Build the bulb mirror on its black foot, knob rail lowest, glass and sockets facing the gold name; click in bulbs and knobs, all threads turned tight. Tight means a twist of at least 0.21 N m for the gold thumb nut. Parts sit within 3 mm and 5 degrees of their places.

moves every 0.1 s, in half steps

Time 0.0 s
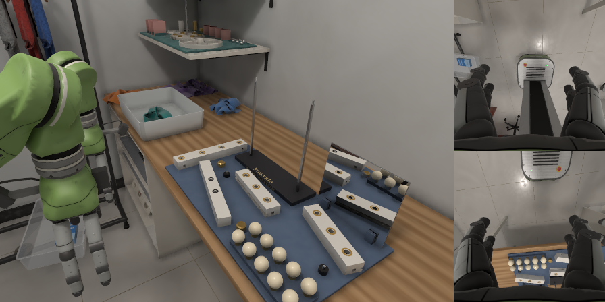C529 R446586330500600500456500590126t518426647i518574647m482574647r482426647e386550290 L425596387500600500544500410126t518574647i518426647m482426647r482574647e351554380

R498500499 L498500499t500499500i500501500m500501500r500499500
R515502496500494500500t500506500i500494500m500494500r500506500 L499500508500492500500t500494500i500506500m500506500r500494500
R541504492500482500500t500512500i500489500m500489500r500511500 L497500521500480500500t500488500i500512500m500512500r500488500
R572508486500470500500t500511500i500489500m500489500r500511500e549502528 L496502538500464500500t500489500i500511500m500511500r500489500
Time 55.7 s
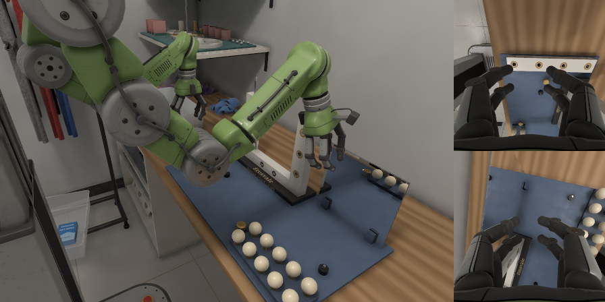C529 R570587403530595495432518429028t519478647i518522647m482522647r482478647e493565373 L467599495501600500585499552054t518535647i518465647m482464647r482535646e413565447

R607468519510530540500e640376533
R590474516507524532500e614374523
R572484515507520525500e591380514
R550502512506514515500
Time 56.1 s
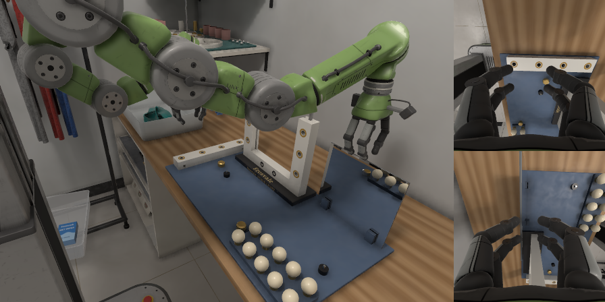C529 R591581407502600497417500444028t519478647i518522647m482522647r482478647e520537379 L468599495501600500585499552054t518535647i518465647m482464647r482535646e413565447

R528516507505510507500
hold
R499504502
hold
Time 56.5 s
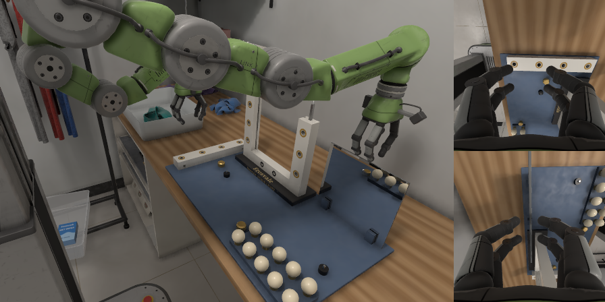C529 R595584408498600499415498448028t519478647i518522647m482522647r482478647e524530380 L467599495501600500585499552054t518535647i518465647m482464647r482535646e413565447

hold
hold
hold
hold
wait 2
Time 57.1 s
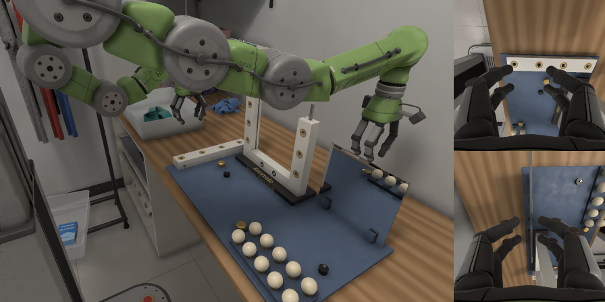C529 R595584408499600499415499448028t519478647i518522647m482522647r482478647e524530380 L467599495501600500585500552054t518535647i518465647m482464647r482535646e413565447

R489518499
R485540498498500499500
R488556498
R495560497
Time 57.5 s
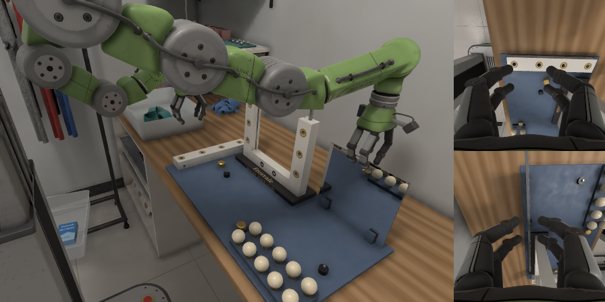C529 R593591408499600498415498448028t519478647i518522647m482522647r482478647e522534379 L467599495501600500585499552054t518535647i518465647m482464647r482535646e413565447

R497562498
R497558498
R497544498
R497528498
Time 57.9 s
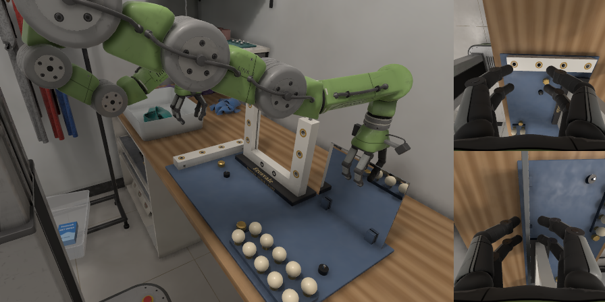C529 R593604408499600498415498448028t519478647i518522647m482522647r482478647e522534379 L468599495501600500585499552054t518535647i518465647m482464647r482535646e413565447

R496514500
hold
hold
R497496498t500503500i500497500m500497500r500503500
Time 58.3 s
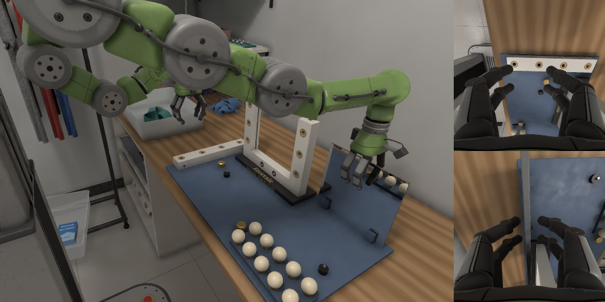C529 R593606408499600499415498448028t519478647i518522647m482522647r482478647e522534380 L467599495501600500585499552054t518535647i518465647m482464647r482535646e413565447

Rt500505500i500495500m500495500r500505500
Rt500505500i500495500m500495500r500505500
Rt500505500i500495500m500495500r500506500
Rt500505500i500495500m500495500r500506500
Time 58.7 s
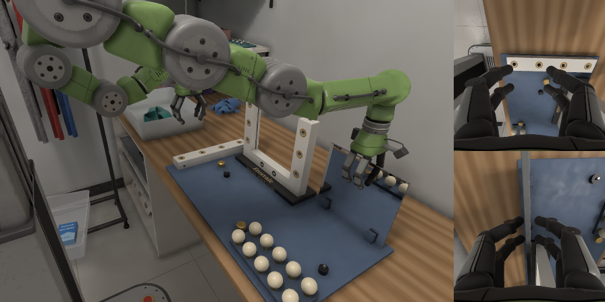C529 R593606408499600499415498448015t519484647i518516647m482516647r482485647e522534379 L467599495501600500585499552054t518535647i518465647m482464647r482535646e413565447

Rt500505500i500495500m500495500r500506500
Rt500505500i500495500m500495500r500506500
Rt500505500i500495500m500495500r500506500
Rt500505500i500495500m500494500r500506500
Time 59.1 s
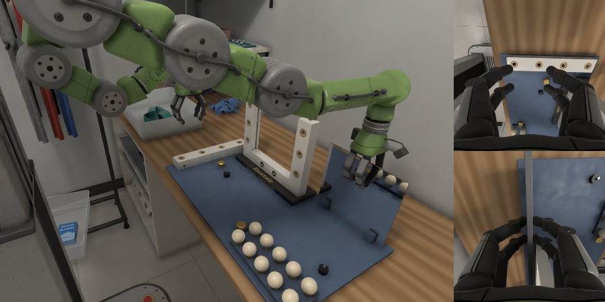C529 R593606408499600499415498448003t519491647i518510647m482510647r482491647e522534379 L467599495501600500585499552054t518535647i518465647m482464647r482535646e413565447

Rt500505500i500495500m500494500r500505500
Rt500501499i500498499m500498499r500503499
Rt500516491i500476486m500476486r500525485
Rt500530479i500458468m500458468r500542466
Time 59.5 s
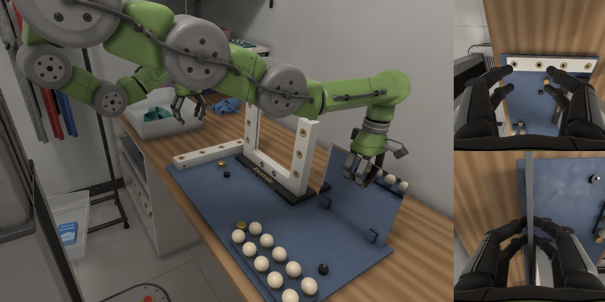C529 R593606408499600499415498448000t519494646i518508646m482508646r482494647e522534379 L467599495501600500585499552054t518535647i518465647m482464647r482535646e413565447

Rt500538469i500450451m500450451r500551449
Rt500536471i500451453m500451452r500549451
Rm500451453r500549452
hold
R497492498
R497490496
